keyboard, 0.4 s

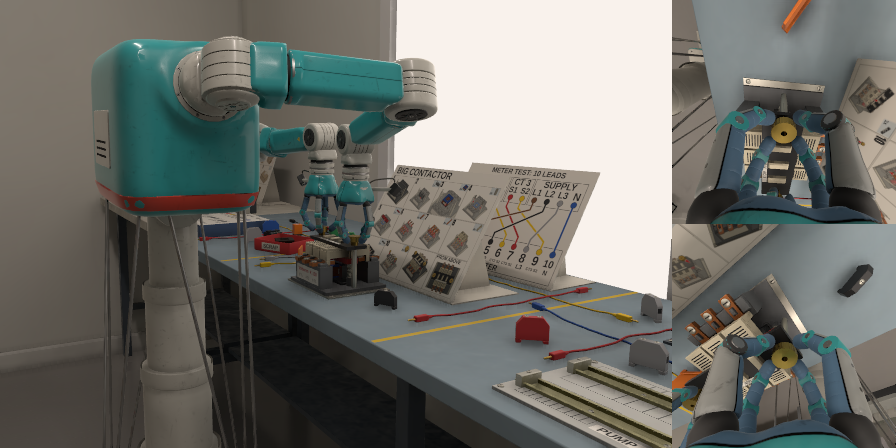R 43 253 1454, 0 100 0, -75 0 -66, 31, tips 0 -23 123, 22 0 123, 0 22 124, -23 0 123. L -33 252 1585, 1 100 0, 17 0 99, 32, tips 0 23 123, 22 0 123, 0 -23 123, -22 0 123. Base. Camera 381, 0 15 99, 100 0 0

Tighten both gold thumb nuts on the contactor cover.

R> q25 x1 L> w1 q25
